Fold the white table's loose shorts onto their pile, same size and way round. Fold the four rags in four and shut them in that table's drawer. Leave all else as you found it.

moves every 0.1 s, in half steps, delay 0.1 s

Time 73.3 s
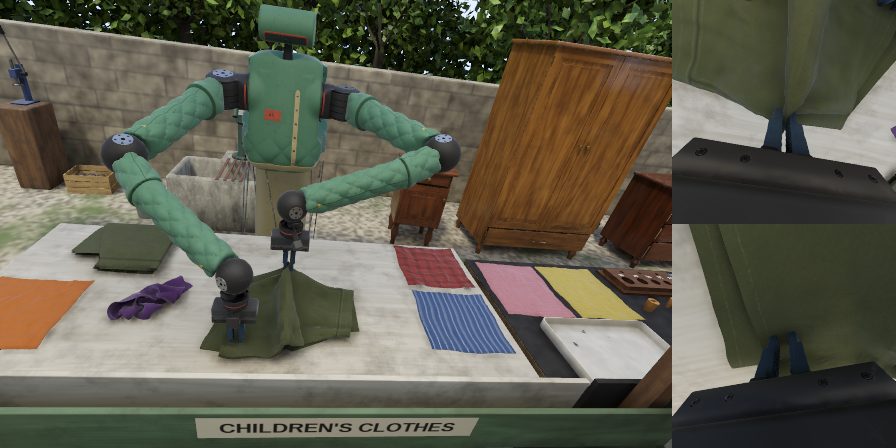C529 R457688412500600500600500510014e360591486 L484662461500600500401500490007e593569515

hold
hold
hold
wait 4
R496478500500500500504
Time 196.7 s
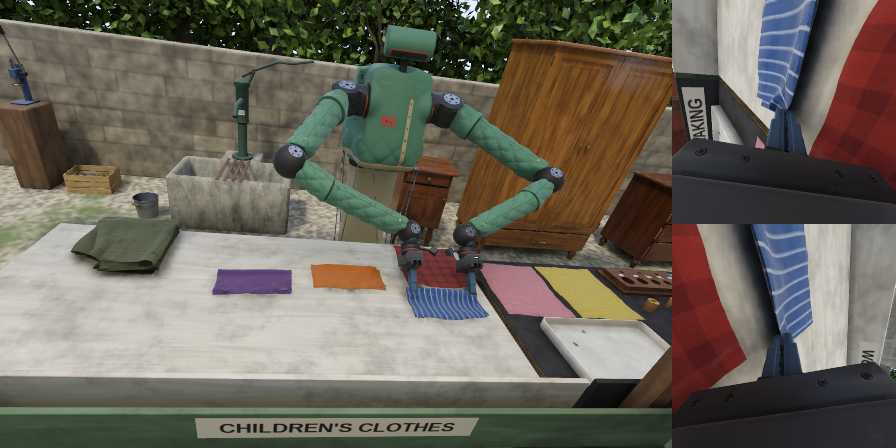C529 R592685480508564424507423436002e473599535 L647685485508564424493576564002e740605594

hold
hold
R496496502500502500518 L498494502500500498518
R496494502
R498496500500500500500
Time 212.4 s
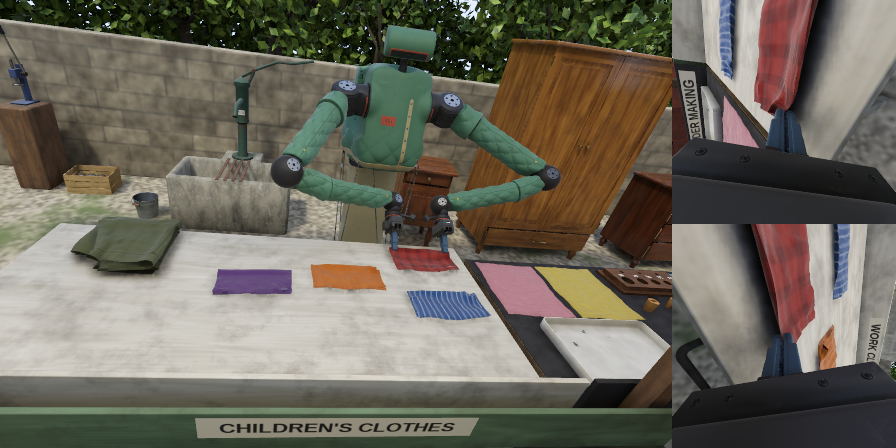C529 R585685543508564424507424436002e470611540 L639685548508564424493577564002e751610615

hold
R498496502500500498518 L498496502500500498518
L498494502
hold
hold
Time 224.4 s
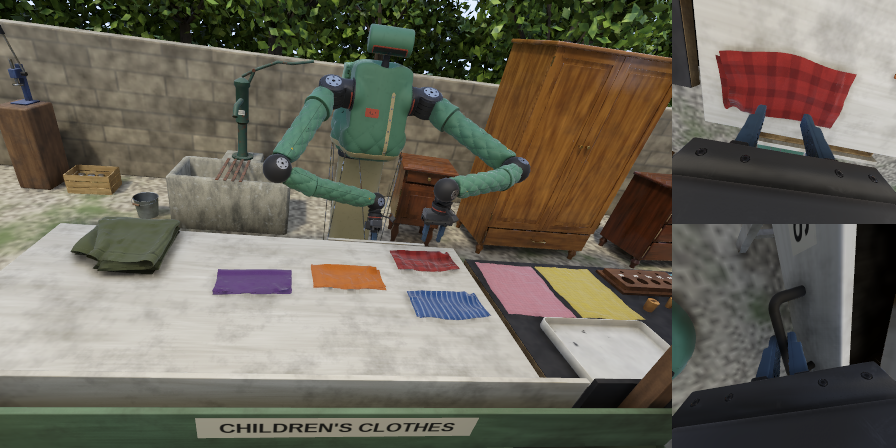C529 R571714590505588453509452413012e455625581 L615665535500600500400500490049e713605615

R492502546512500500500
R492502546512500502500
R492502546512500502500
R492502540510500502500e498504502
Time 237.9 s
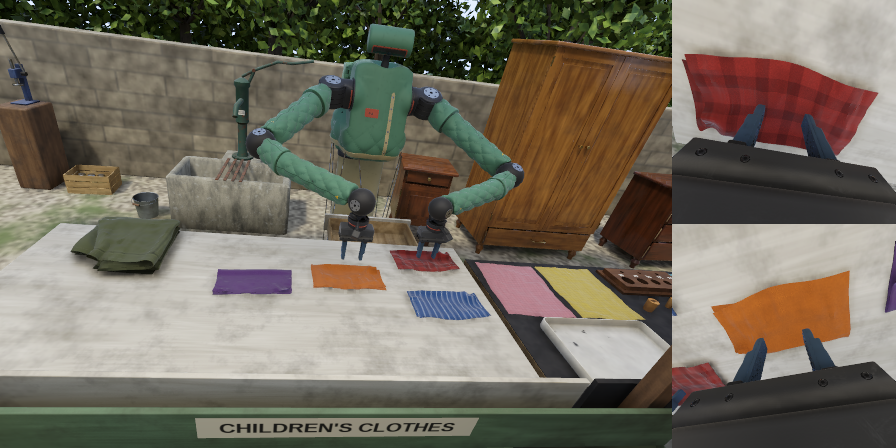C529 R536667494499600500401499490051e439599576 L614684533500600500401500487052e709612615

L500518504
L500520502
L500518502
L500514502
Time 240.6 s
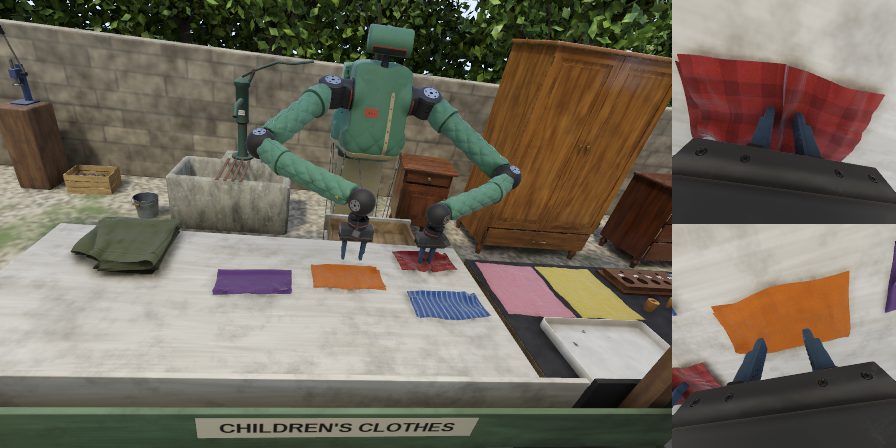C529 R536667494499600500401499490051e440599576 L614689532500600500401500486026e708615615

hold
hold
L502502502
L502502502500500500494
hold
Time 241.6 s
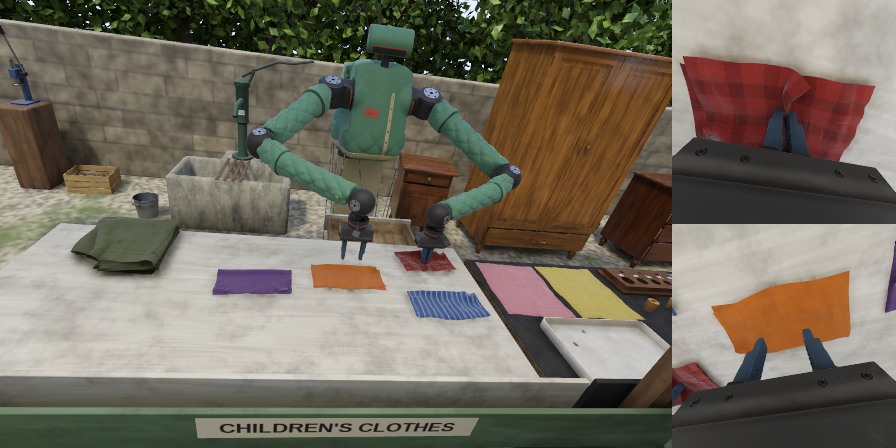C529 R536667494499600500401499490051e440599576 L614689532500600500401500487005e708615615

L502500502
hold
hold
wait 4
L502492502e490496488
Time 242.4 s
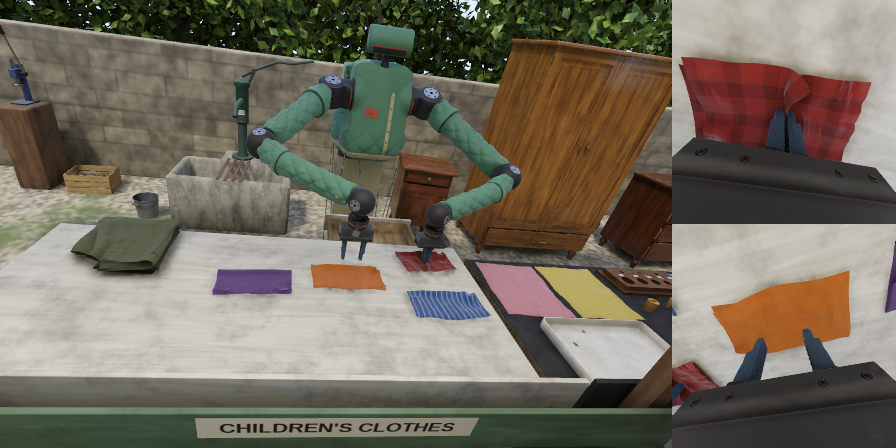C529 R536667494499600500401499490051e440599576 L614689532500600500401500487002e708615615

L502482502
L500470502
L500462502
L500460502
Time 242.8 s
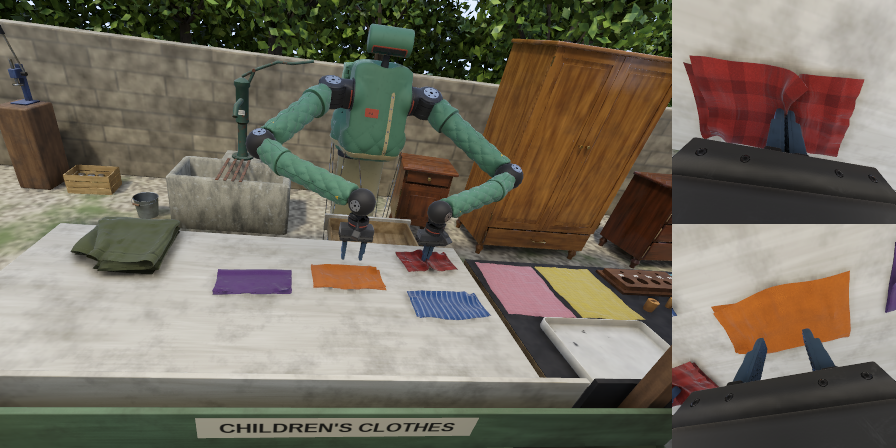C529 R536667494499600500401499490051e439599576 L614685532500600500401500487002e709613615

L500462502
L498462502
L498462500
L500468500
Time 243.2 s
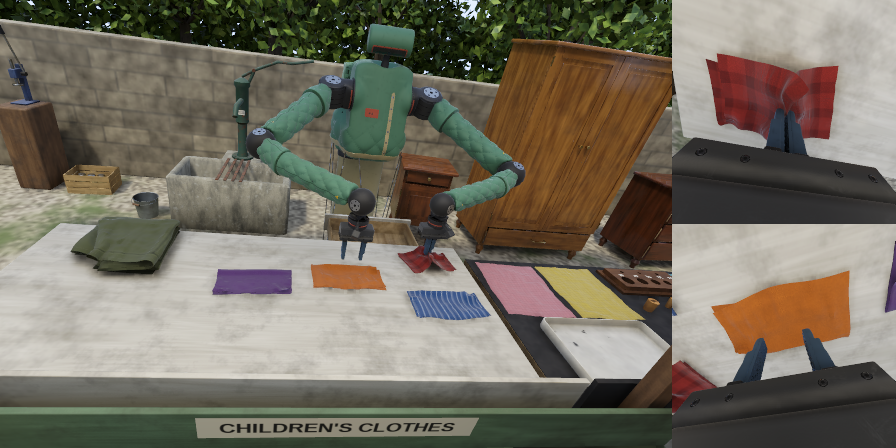C529 R536667494499600500401499490051e439599576 L614676532500600500401500487002e710610614

L500478502
L500488502
L500494502
hold
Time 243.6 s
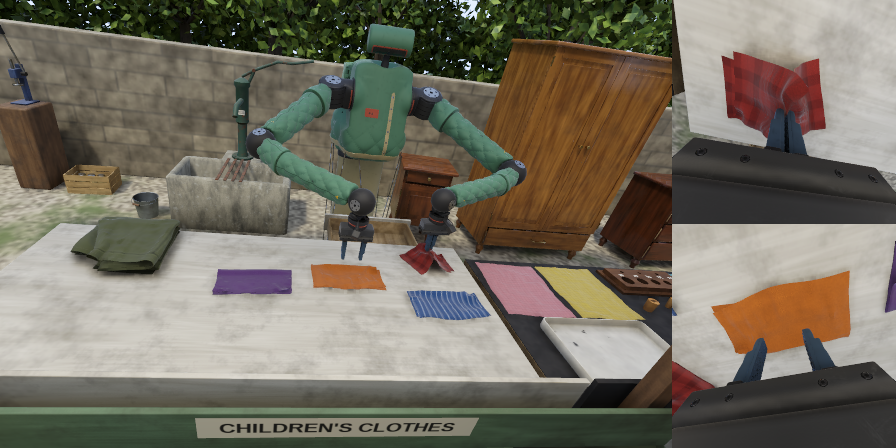C529 R536667494499600500401499490051e439599576 L614674532500600500401500487002e711609614

hold
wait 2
L500506502
L500514502
L500522502e486510492
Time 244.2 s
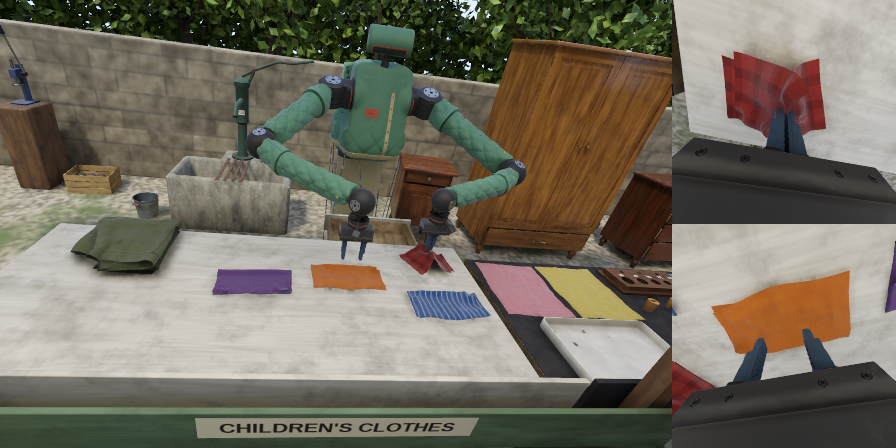C529 R536667494499600500401499490051e439599576 L614674532500600500401500487002e710609614

L500526500e486510492
L498528500e484514492
L498528500
L500522500
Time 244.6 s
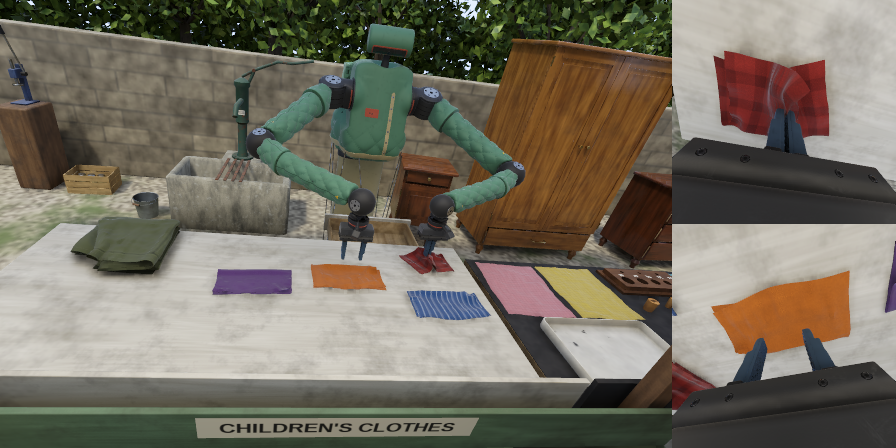C529 R536667494499600500401499490051e439599576 L614681532500600500401500487002e709611614

L500514502
L500506502
hold
hold
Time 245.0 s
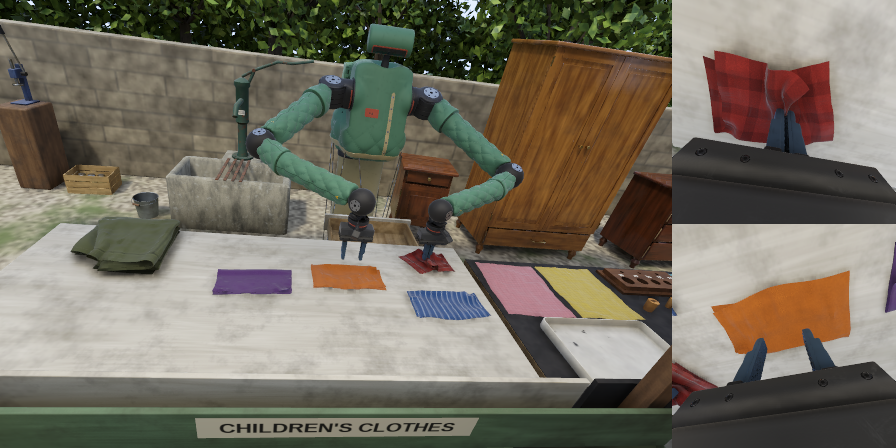C529 R536667494499600500401499490051e439599576 L614684531500600500401500487002e709612614

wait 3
L500496504
hold
L500496502
hold
hold
L498498502500500500523
L498496502
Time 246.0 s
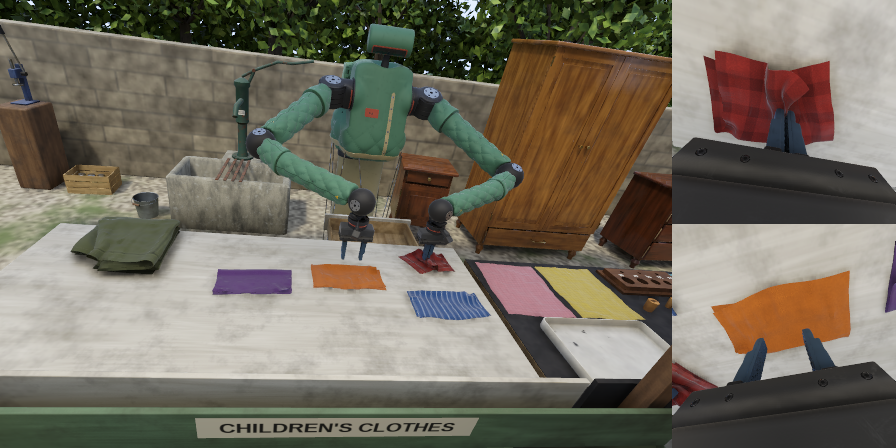C529 R536667494499600500401499490051e439599576 L614684532500600500401500487002e709612614

L500496502
hold
hold
hold
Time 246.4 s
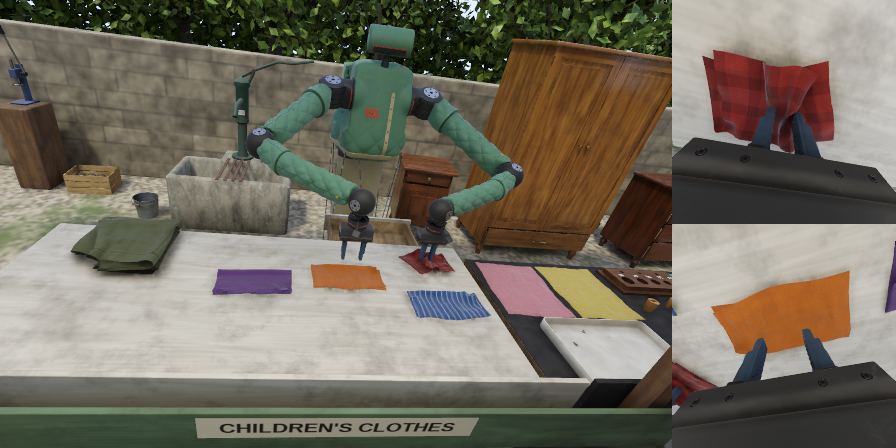C529 R536667494499600500401499490051e439599576 L614684532500600500401500487025e709612614

L500496502500500500525
hold
hold
hold
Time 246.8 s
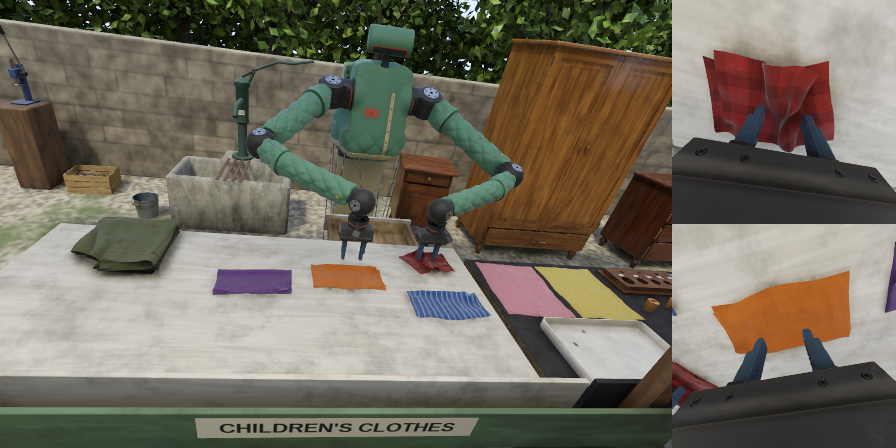C529 R536667494499600500401499490051e439599576 L614684532500600500401500487050e709612614

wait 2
R504494502500492500500 L500494502
R506490504500480500503 L500490502498500500503
R510486504500472500500 L500488502
R514486504500468500500 L498486502
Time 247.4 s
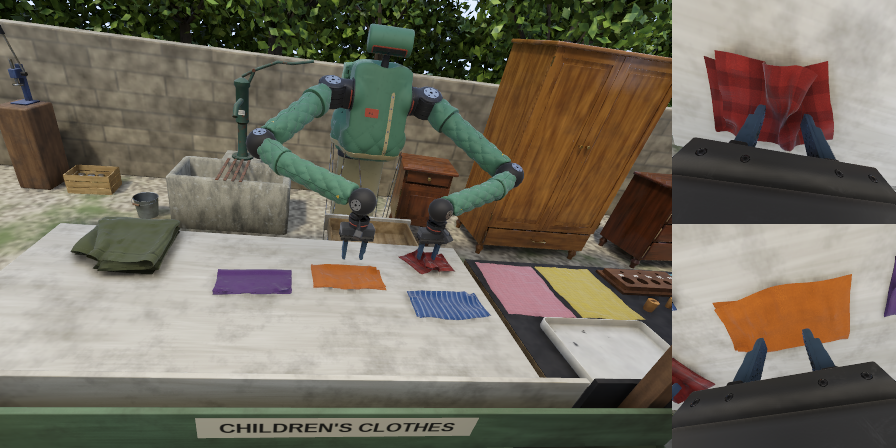C529 R536667494499600500402499483051e440599576 L614683532500600500401500487050e709612614

R516486504500464498500 L498486502498500500500
R516488504500462500500e524492486 L500486504
R516488506500464500500e524488484 L500486504498500498500
R518486506500466500500e524494486 L500486504498500498504
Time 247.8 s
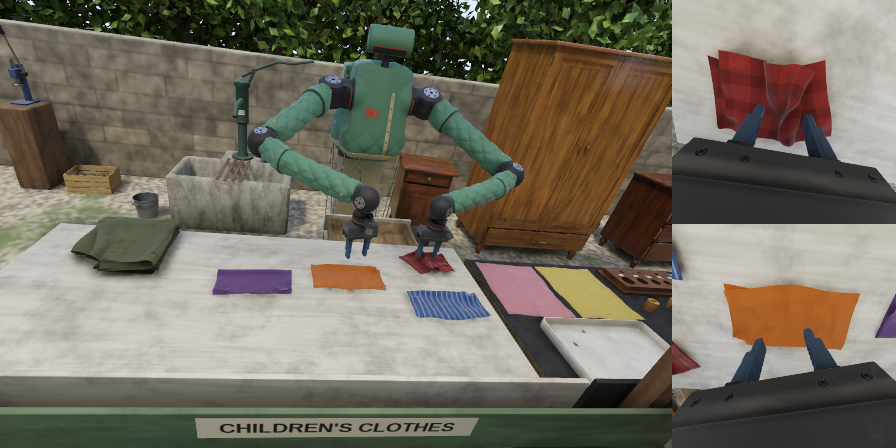C529 R540664494500600500411500454054e442596574 L614681532500600499401500487053e710611615

R518486506500464500503 L498486504498500500500
R520488506500464500500 L500486504
R522490506500464500500 L500486504498500500500
R522490506500464500500 L500488504
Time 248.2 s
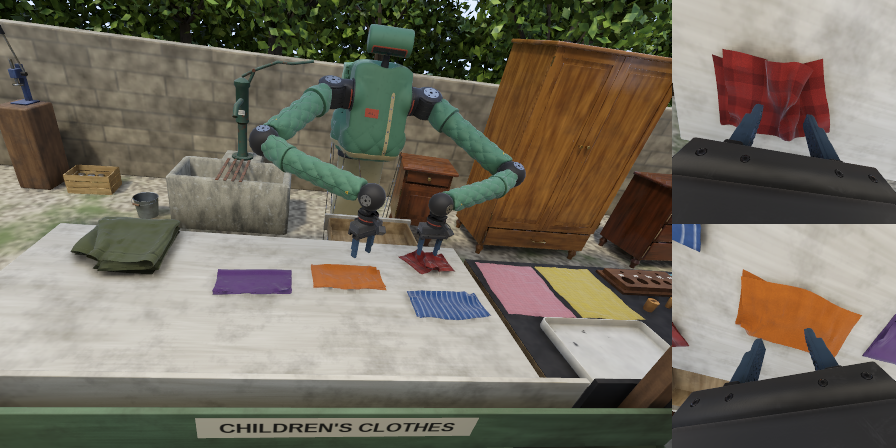C529 R544662495500600500426500432057e444595573 L614678532500600497401500487057e711610615

R522490506500464500500 L500488504498500500500
R522490506500464500500 L500488504498500500504
R524492508500464500500 L498488504498500500500
R524492508500464500503e530496486 L498490506498500500505
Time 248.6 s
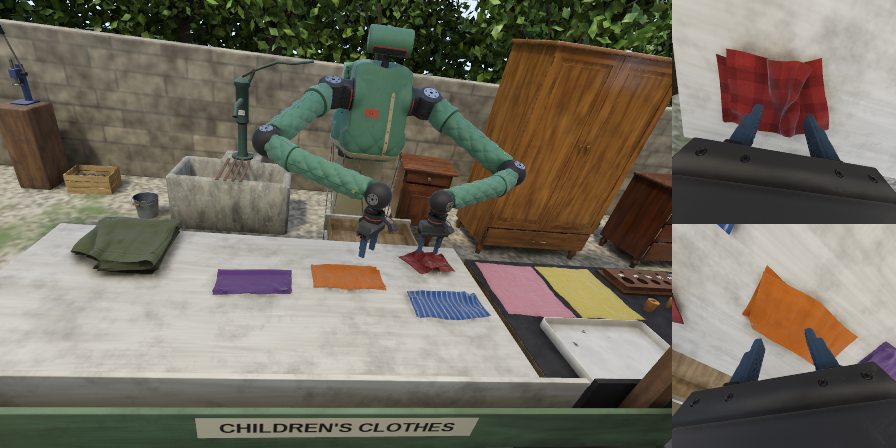C529 R549661496500600500448500415057e447594571 L614676533500600496401500487061e711610615

R524494508500464500500e532498486 L500490506498500500500
R524492506500464500500e530500488 L500490506498500498500
R524494508500464500500e530498488 L498492504498500498500
R524496508500464500500 L498494504498500500503
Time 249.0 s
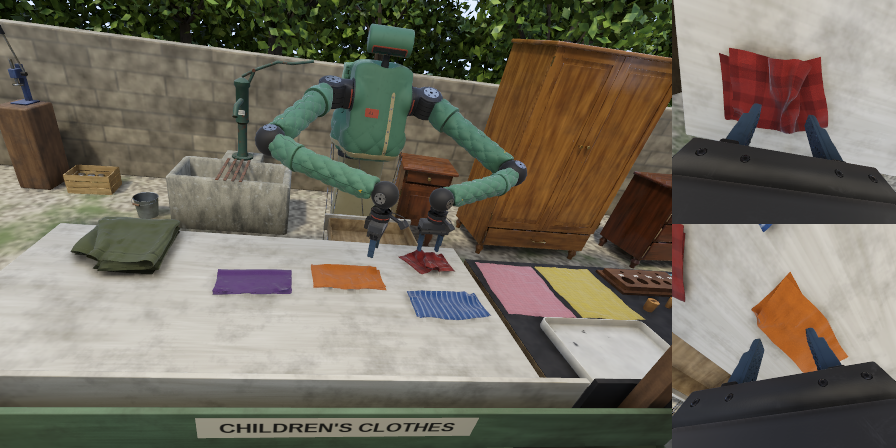C529 R555660497500600500473500404060e451592569 L614675534501600494401500487062e712609615

R526496508500464498500 L498492506
R528496508502464498500 L498492508498500500500
R528496508502464498500 L498492506496500500500
R528498510502464496503 L498494506
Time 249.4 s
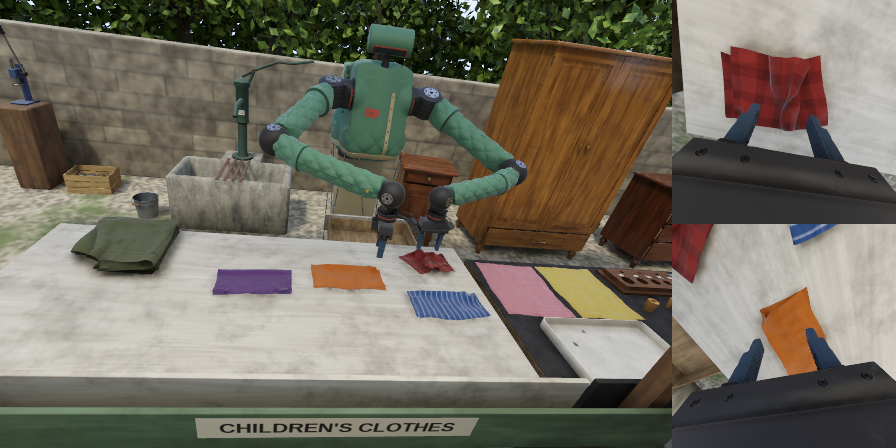C529 R561660499501600501500501400060e455592567 L614674534501600493401500487065e713609616

R528498510504464496500 L498494506496500498500
R530498510504464496500 L498494506
R532498512504464496500 L498494506498500500500
R532500514504464496500 L498494508498500500500
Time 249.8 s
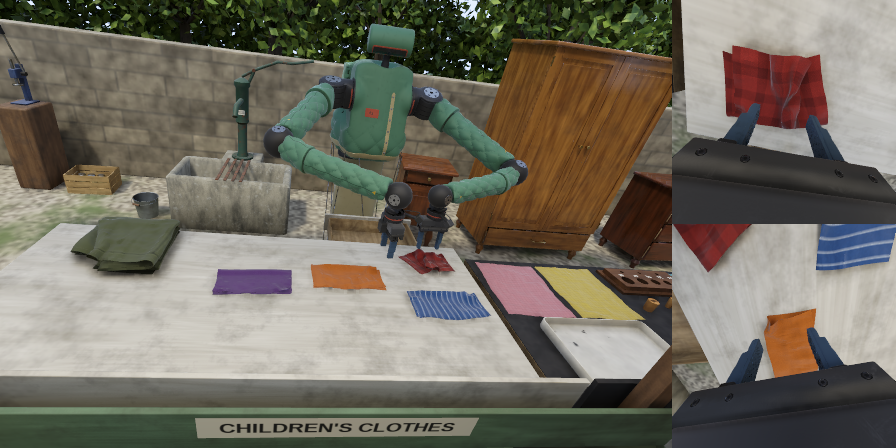C529 R568660500503600504528503404063e460592566 L614673535501600491401500487065e714609617

R534500512502466496500e540502488 L498494508496500500500
R532500512502466496500 L498494508
R534500514504464496500 L498492508498500500500
R536502516504464496503 L496492508496500498503
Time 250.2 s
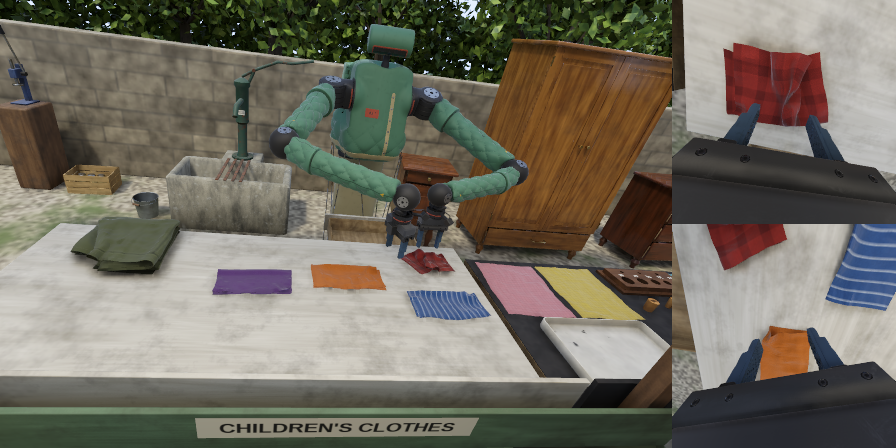C529 R575661503504600507552504415063e466592564 L614673537501599489401500487065e715609618

R536502516504464496500 L496494508
R536502516502466498500 L498496508498500500500
R540504518502464496500 L498494508498500500500e498496496
R540504518504464496500 L498494510496500500500
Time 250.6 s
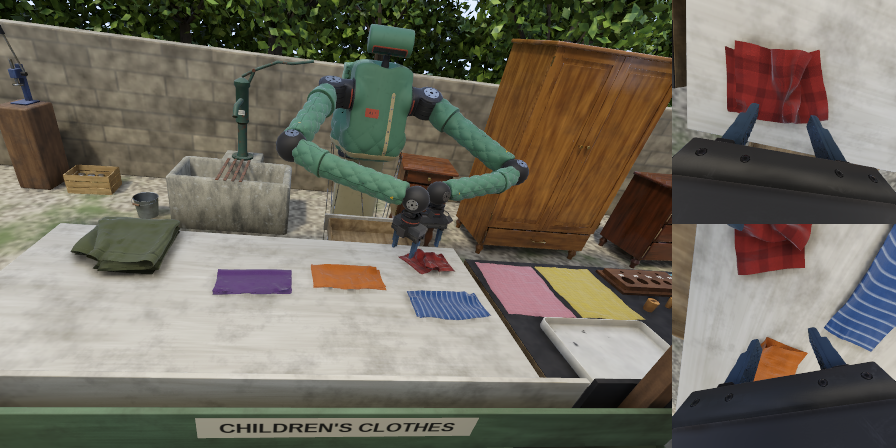C529 R584662506503599511573505432066e473594563 L614672538502599487401500486068e715608619

R540504518504464496500 L496494510
R540504516502464496500 L496496510498500500500
R542504518502464496500e556504492 L496494508496500498500
R540504518504466496503 L496496510
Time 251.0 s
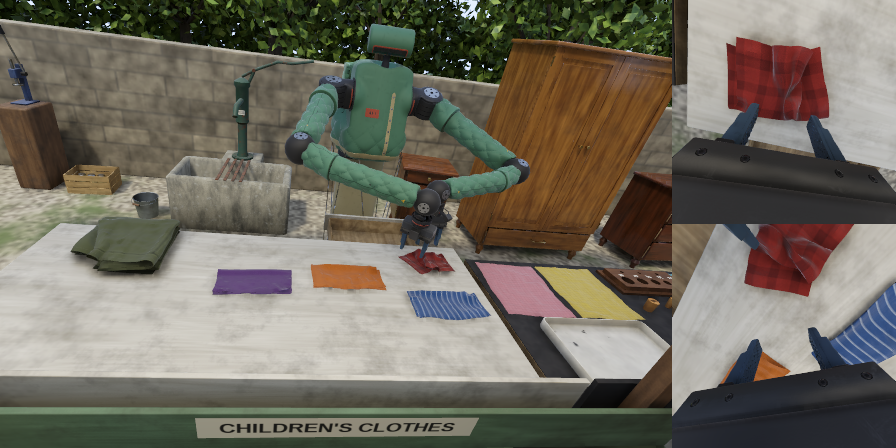C529 R593664509503599515589504455066e481594561 L613671540502599484401500486068e716608619

R544504520504464496500 L496496512498500500500
R542506520504464498500 L496496512498500500500
R546506520504464496500 L498496510496500500500
R546508520502466496500 L498496510
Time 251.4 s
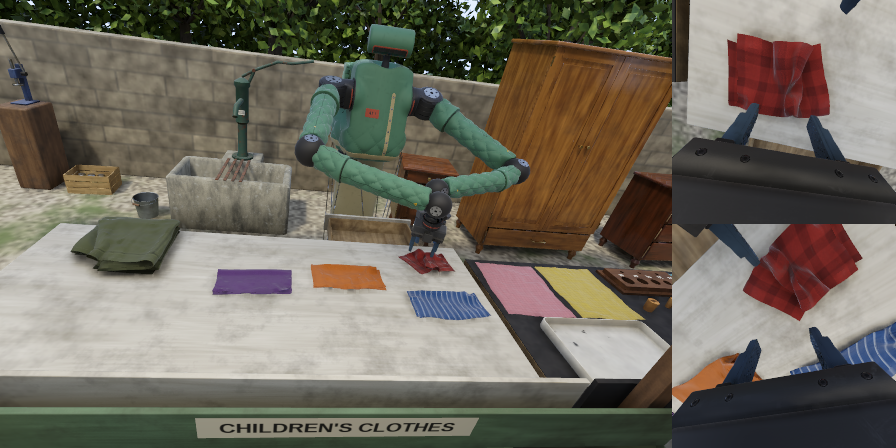C529 R603665513500598518598503481069e492595561 L613671542502598482401500487068e717608621

R546508520502466496500 L498496510498500498500
R544506520502466496500 L496496510496500498500
R536506518502472498500e558504502 L496496510
R524504514502480498500e546504502 L498496508
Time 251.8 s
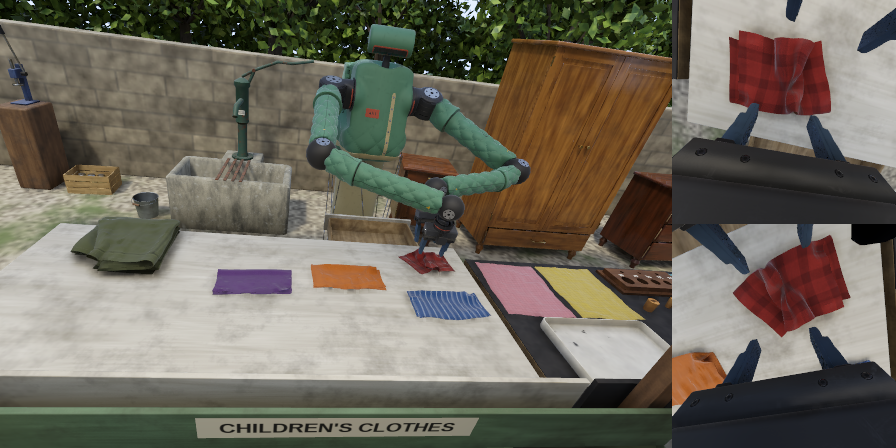C529 R613668517498598520600501507069e501596561 L613671543503598480401500487068e718608621

R512500508502488498500e534504502
R502498504e522506502
L496498502
hold
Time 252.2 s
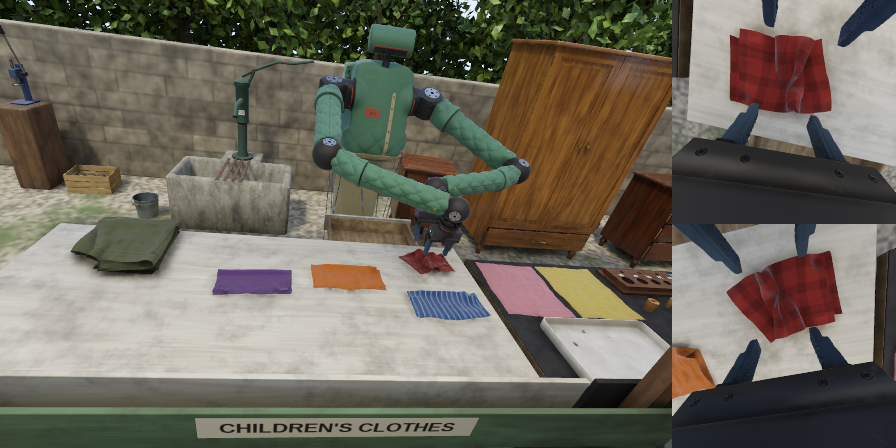C529 R616669518497598521599500514069e503596560 L613671544503598480401500486068e718608621

hold
hold
R496496500
hold
hold
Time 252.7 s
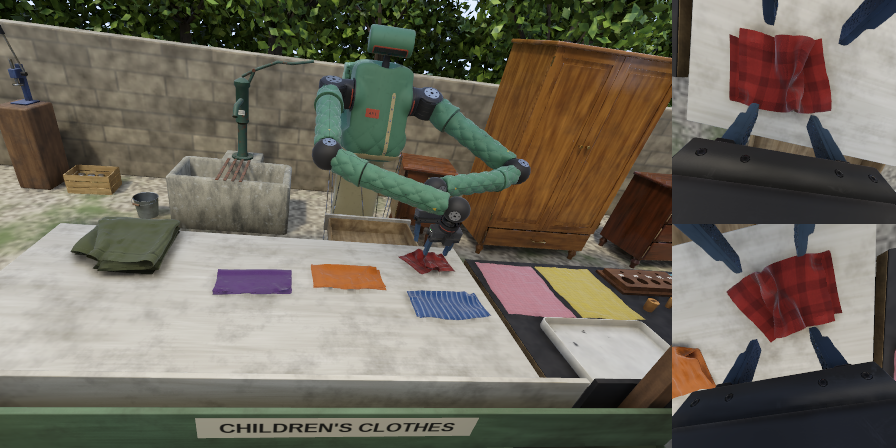C529 R616668518497598521599500514069e503596560 L613671544503598480401500486068e718608622

hold
R492504502500502500494 L490500498498502500495
R488514502504504500483 L482506494496502500484
R484522502506504500500 L478512492494504498500
R486528500506504500487 L480516490492504498496
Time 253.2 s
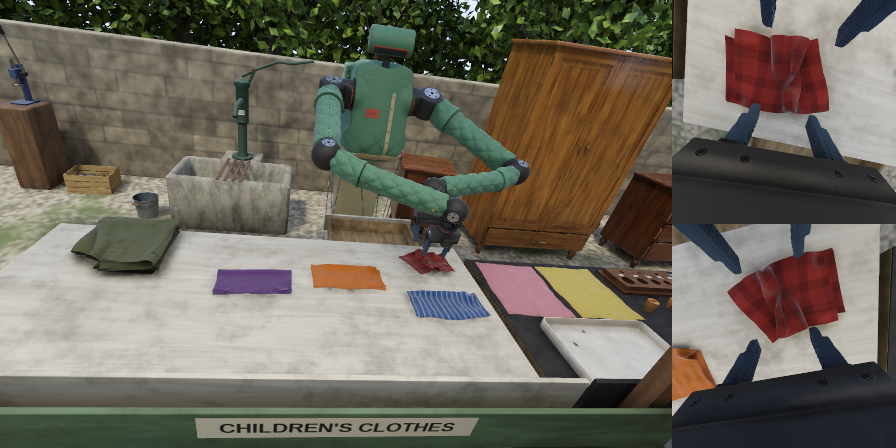C529 R614671518497597523599500512053e502598561 L611672543503598478401500488052e716610620

R490530502504504500500 L486518492494504500500
R496530506502502500500 L494520494
R498530506 L498522496
R498530508 L498526496
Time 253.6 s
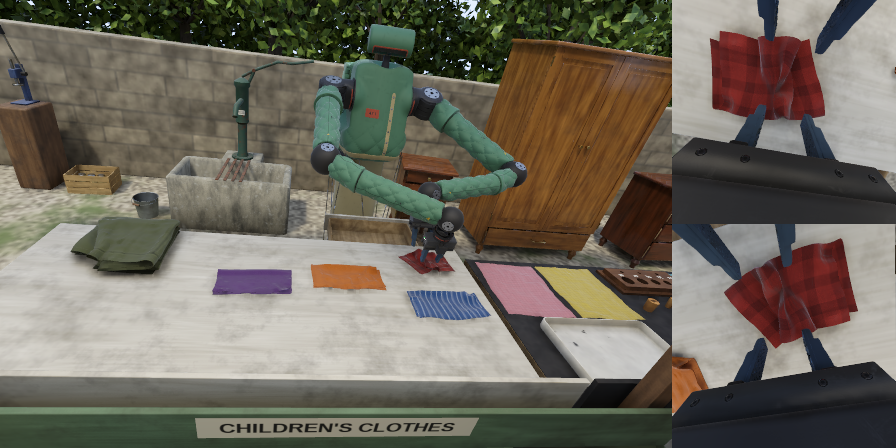C529 R613678518498597526599500510050e503603562 L609677541502597475401500490050e714612620

R498532508500500500500 L498528496e488510494
R496532510 L498528498
R496526508 L498524500
R496516506 L498516502
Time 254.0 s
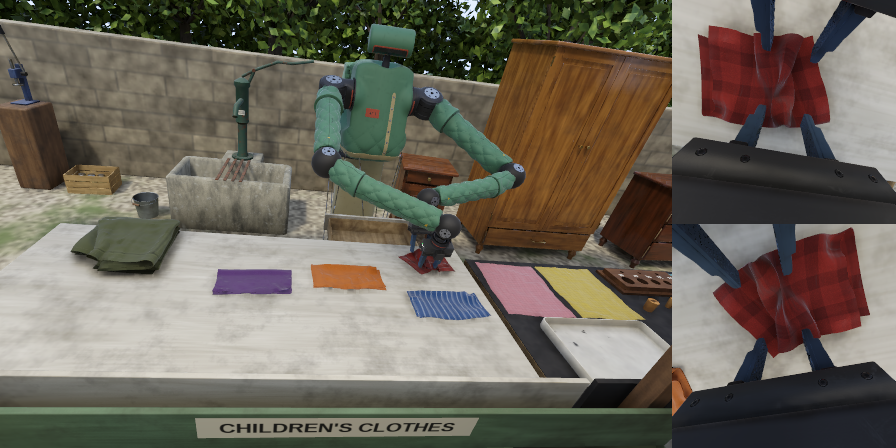C529 R613685519498596526599500510050e504606563 L609683540502597475401500490050e713614620

R498506506 L498506502
hold
hold
hold
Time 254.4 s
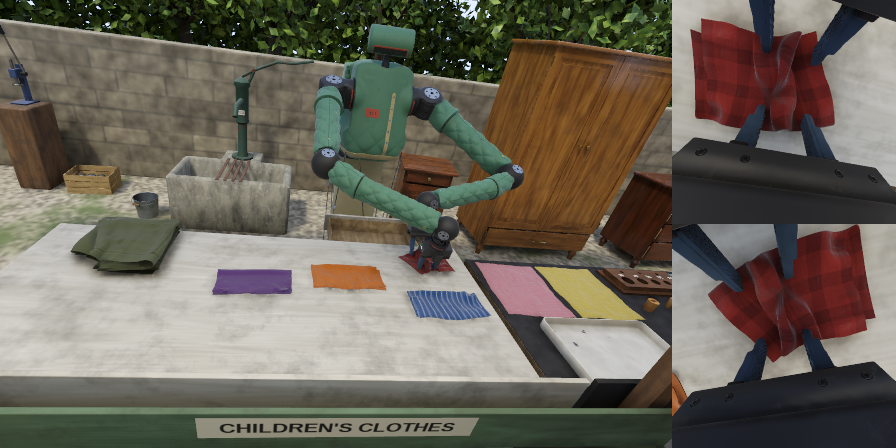C529 R613687520498596526599499510050e504607564 L609686540502597475401500490050e713615620

hold
hold
L496496500
hold
hold
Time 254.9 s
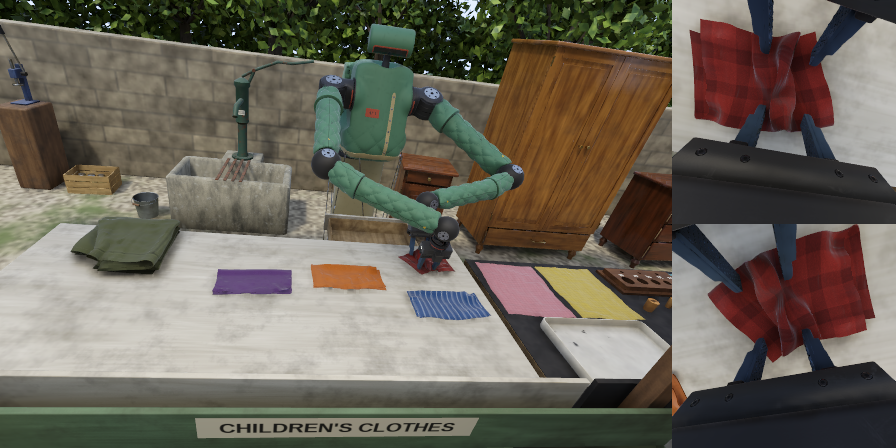C529 R613687520498596526599499510050e504607564 L608686540502597475401500490050e713615620

hold
R496502502500500502492 L498498502500500498492
hold
R496504504
hold
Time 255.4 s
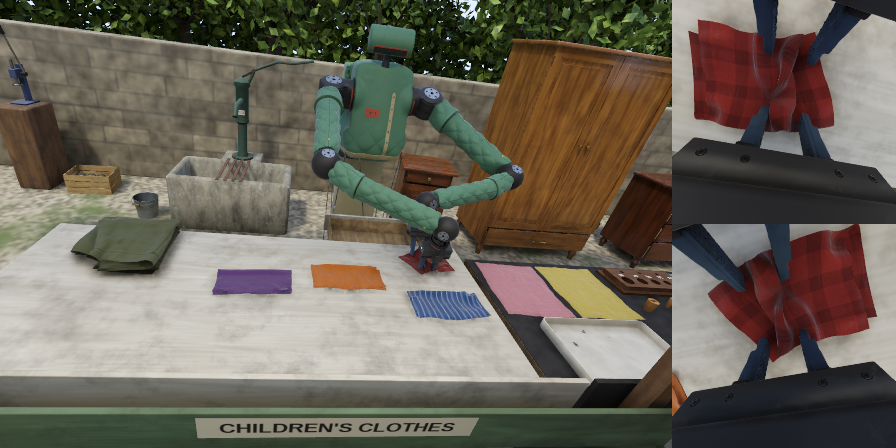C529 R613687520498596527600500510042e504607564 L608686539503597475401500490042e713615620

L498496504
hold
R498494502498500500492 L498496504498500500492
L498498502
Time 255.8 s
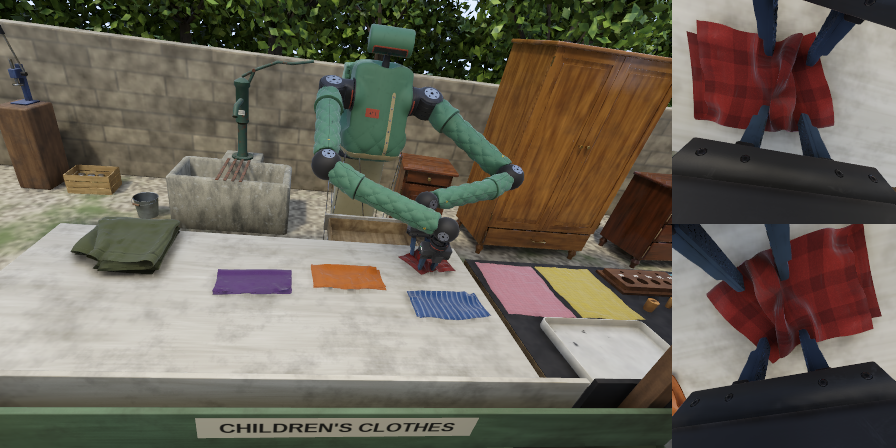C529 R613687520497597526599500510034e504607564 L608686540503597474401500490040e713615620

R498496502500500500500
hold
hold
R498498502500500500492 L498498502500500500490
R498498504 L498498502500500500490
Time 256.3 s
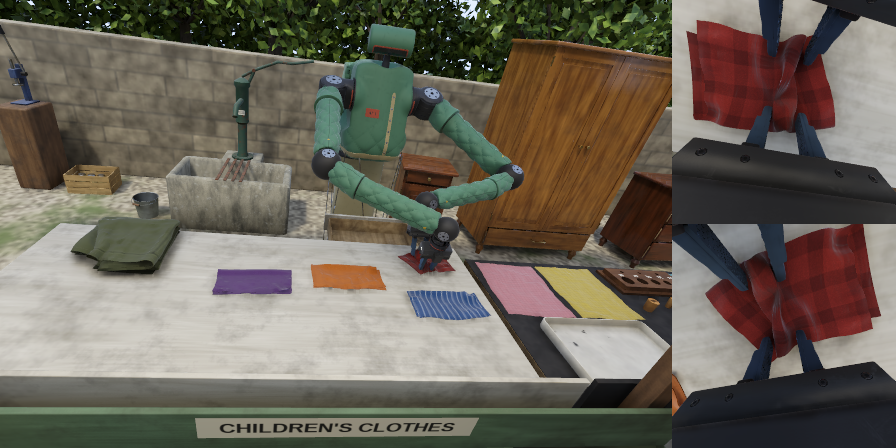C529 R613687520497597526599500510026e504607564 L608686540503597474401500490025e713615620

R498496504
L498496504
R498496502500500500490 L498496504500500500491
R498498502500500500490
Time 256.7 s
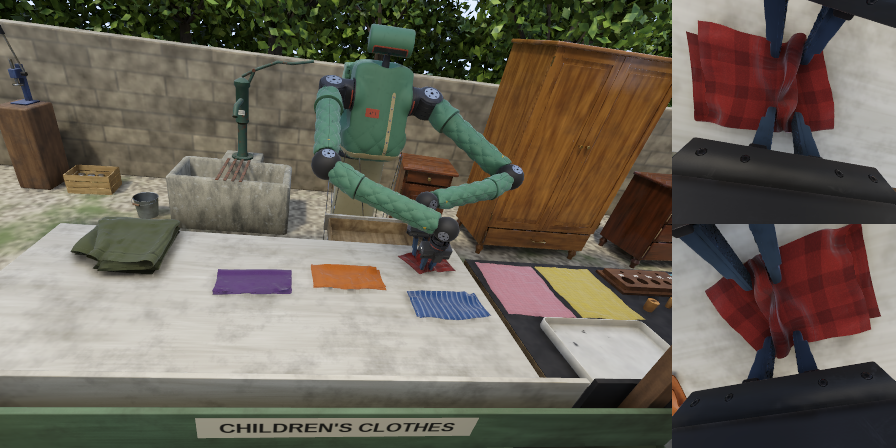C529 R613687520497596526599500510026e504607564 L608686540503597474401500490024e713615620

R498498504 L498498502500500500503
hold
hold
R498496502500500500492 L498498502500500500491
